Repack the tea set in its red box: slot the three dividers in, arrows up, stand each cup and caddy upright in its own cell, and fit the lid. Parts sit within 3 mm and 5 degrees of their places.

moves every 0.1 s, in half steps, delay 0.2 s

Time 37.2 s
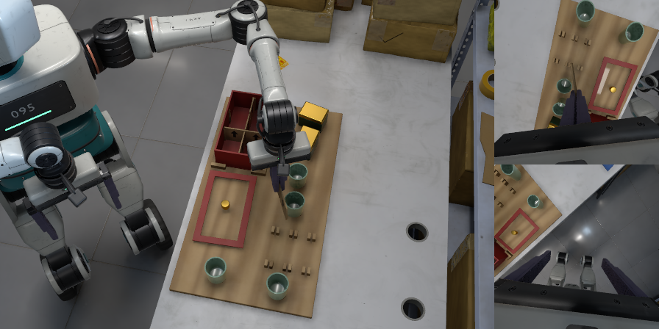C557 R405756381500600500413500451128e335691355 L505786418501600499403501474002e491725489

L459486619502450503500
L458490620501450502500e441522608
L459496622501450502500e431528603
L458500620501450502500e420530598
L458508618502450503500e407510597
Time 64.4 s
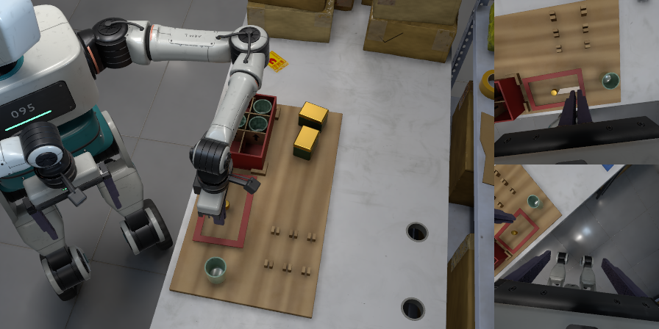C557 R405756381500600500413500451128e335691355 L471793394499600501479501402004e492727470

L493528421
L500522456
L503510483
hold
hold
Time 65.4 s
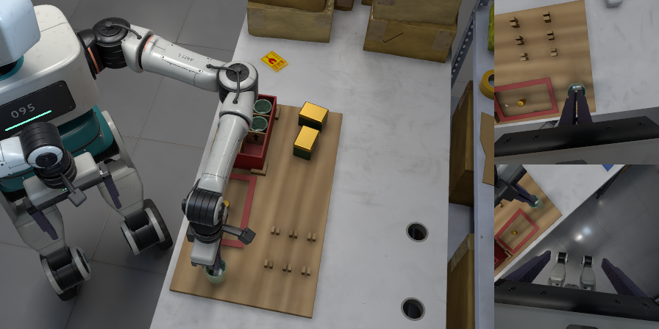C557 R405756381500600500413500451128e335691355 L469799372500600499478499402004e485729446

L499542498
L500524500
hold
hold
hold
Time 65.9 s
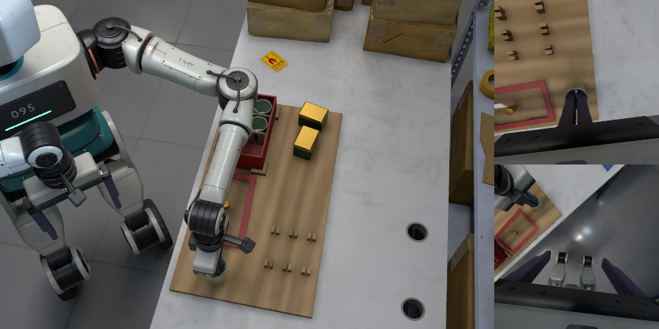C557 R405756381500600500413500451128e335691355 L469809372500600500478500402004e485734445

L500500500500500500509
hold
hold
hold
L500496500
L500472507
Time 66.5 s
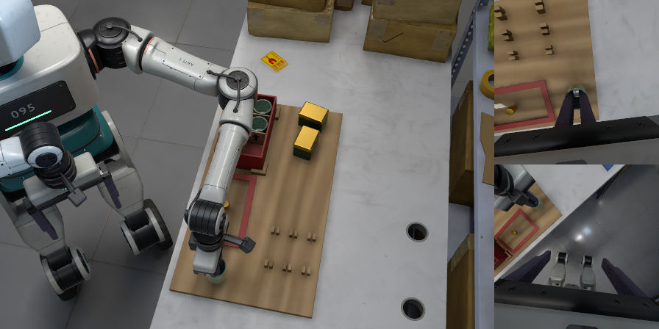C557 R405756381500600500413500451128e335691355 L469809372500600500478500402012e485734446

L502444520
L507430551
Re500500500 L512430582e528464578
L513440606
L513454616
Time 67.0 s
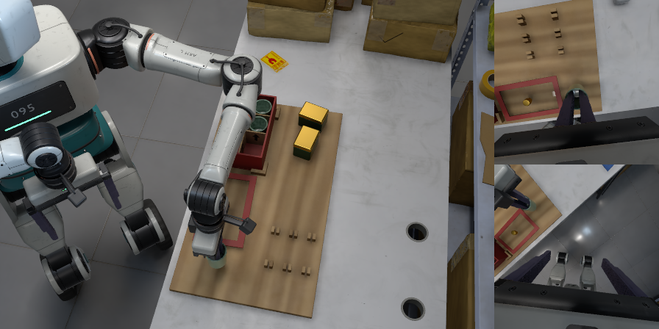C557 R405756381500600500413500451128e335691355 L470797380500600499478499402012e487730451

L514466620
L516472623
L515478624
L515482624
L516486626
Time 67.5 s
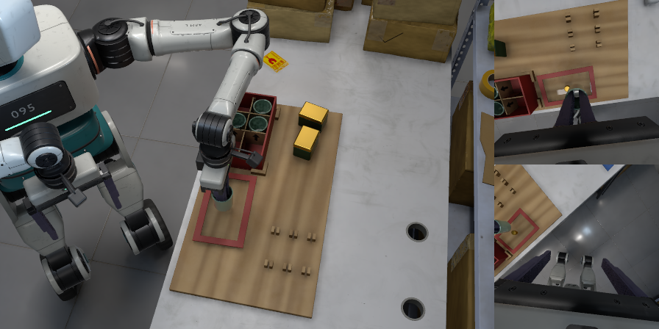C557 R405756381500600500413500451128e334691355 L474786412500600499478499402012e492726482

L516490626
L514494627
L514498627e426514624
L516500626e413520613
L516504626e404524603
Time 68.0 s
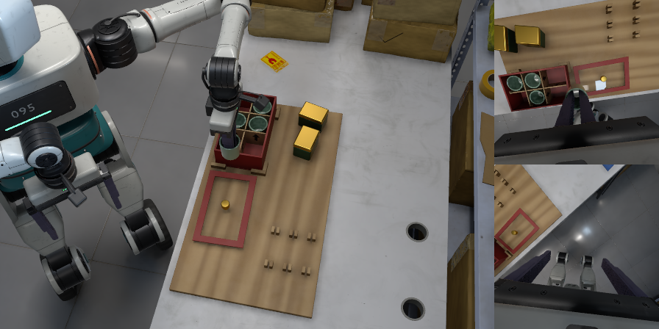C557 R405756381500600500413500451128e334691355 L478783446500600499478499402012e482727518

L515508624e392514596
L515514624e387500580
L514520617e392492562
L513530601e406500544
L509546565e438506527
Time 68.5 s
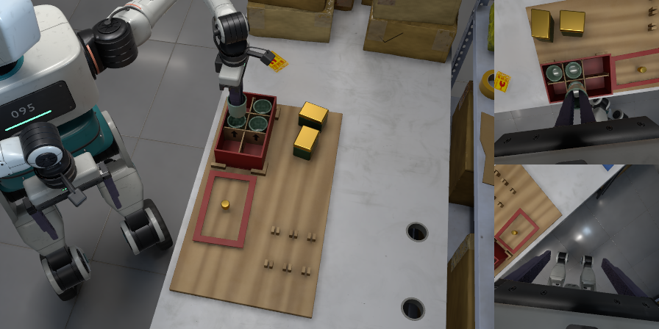C557 R405756381500600500413500451128e334691355 L483786480500600499478499402012e454731545

L505560531e470508509
Re500498497 L501568509e490506503
L500572500e498502501
L500560500e503508498
L500540500
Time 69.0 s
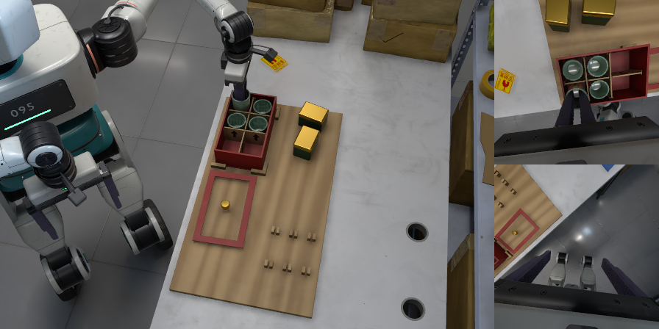C557 R405757381500600500413500451128e335691355 L484801492499600499478499402012e439732552

L500520500
L500506500
hold
hold
L500502500500500500494
hold
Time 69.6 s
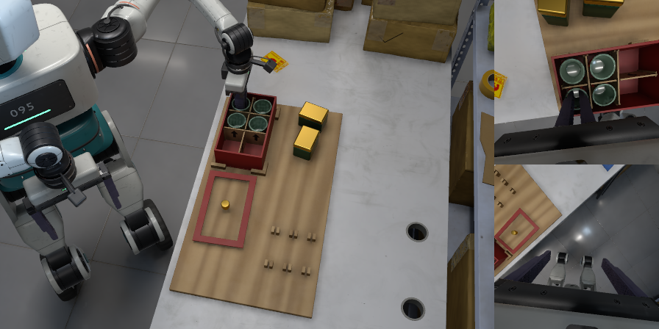C557 R405756381500600500413500451128e335691355 L484808492500600499478499402012e439733552

hold
hold
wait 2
L500486500
L500460500
L500440500
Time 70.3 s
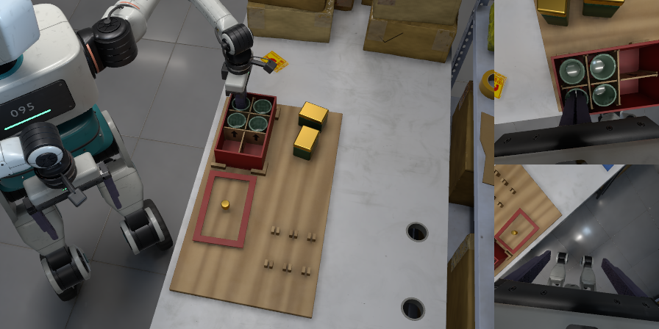C557 R405756381500600500413500451128e335691355 L484809492500600499478499402002e439733552

L500436500e503498498
L517444496500506500500e517500496
L545458490500514500500e541498486
L574470490501520502500e563494475
L599476484500524500500e576488466
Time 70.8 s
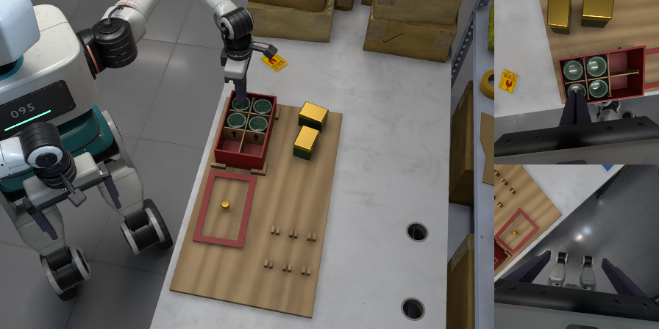C557 R405757381500600500413500451128e335692355 L485795492500600499477499403002e440732552

L612482482500524500500e582490457
L615486480500522500500e580492451
L614490481502518499500e574492445
L613498484e570494440
L597510485500502497500
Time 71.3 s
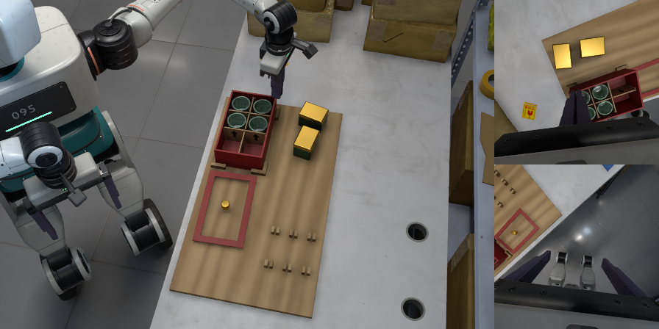C557 R405756381500600500413500451128e335692355 L511788487499600499457499410002e460730541

L569520490
L541518496
L516510498
hold
hold
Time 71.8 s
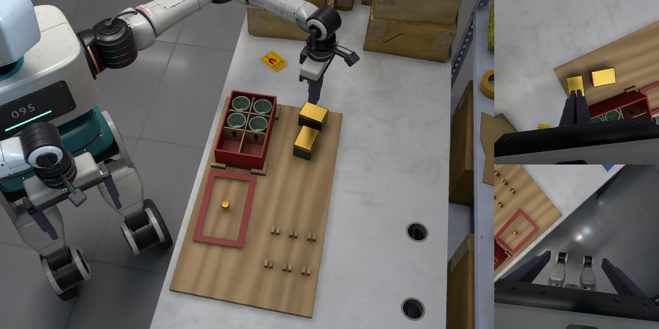C557 R405756381500600500413500451128e335692355 L533790484499600500453499411002e474728529

hold
L501508502500500500540
L500516500500500500540
L500518500500500500540
L500516500500500500540
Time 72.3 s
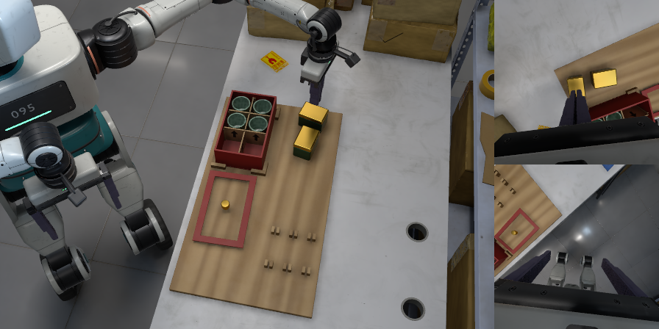C557 R405756381500600500413500451128e335692355 L534792484500600500454499411002e474728529

L500518500500500500540
L500518500500500500528
L500518500
L500518500
L500518500
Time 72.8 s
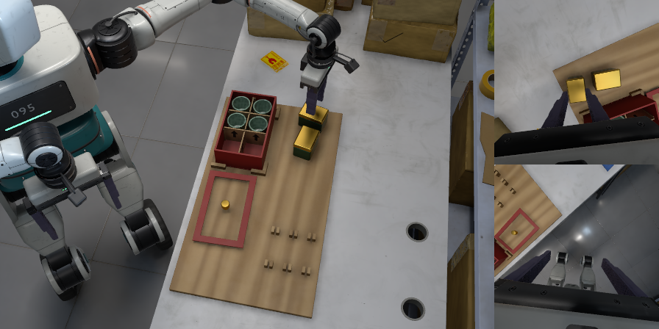C557 R405756381500600500413500451128e335692355 L534797484499600500454500411046e474728529

L500518500
L500518500
L500518500
L500512500
hold
